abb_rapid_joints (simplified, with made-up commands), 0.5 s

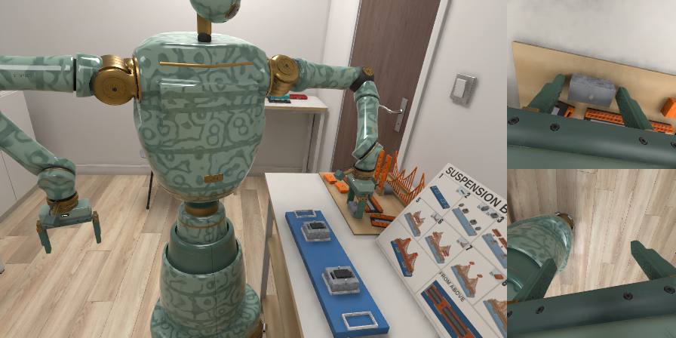R joints -6 100 -58 137 41 -47 85, 152 -398 790, 0 0 -100, 0 -100 0, 110. L joints 52 91 -84 118 86 -65 -58, 291 449 810, 0 1 -100, -94 35 0, 76. Torso joints 327. Base. Camera 965 -249 1376, -81 38 -44, 40 92 5
T_ROB_R: MoveAbsJ [-5.6,100.5,-58.0,137.2,41.4,-46.9,84.9], v10, fine, tool0;
T_ROB_R: g_MoveTo 110.0;
T_ROB_L: MoveAbsJ [51.6,90.9,-84.1,118.3,86.3,-65.0,-58.2], v10, fine, tool0;
T_ROB_L: g_MoveTo 76.3;
Set_torso [327.1];
Set_base [0.0,0.0,0.0];

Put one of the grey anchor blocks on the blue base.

T_ROB_L: MoveAbsJ [51.7,91.1,-83.9,118.5,86.8,-65.4,-58.3], v10, fine, tool0;
T_ROB_L: g_MoveTo 55.3;
Set_base [-0.2,0.1,0.0];
